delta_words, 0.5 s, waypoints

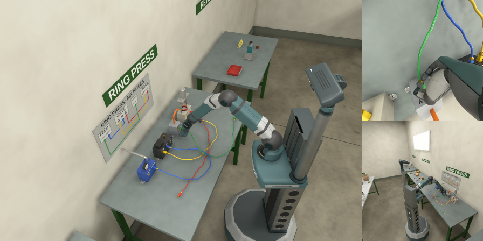R -91 1422 1369, -30 54 79, -28 74 -61, 2, tips 21 33 109, 19 55 107, 6 45 63. Base. Camera 1473, -5 70 72, 100 7 0

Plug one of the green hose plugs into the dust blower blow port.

R left 9 up 5 away 7 tipaway 0 close 2t501531475i506475482m500499501 B500500500
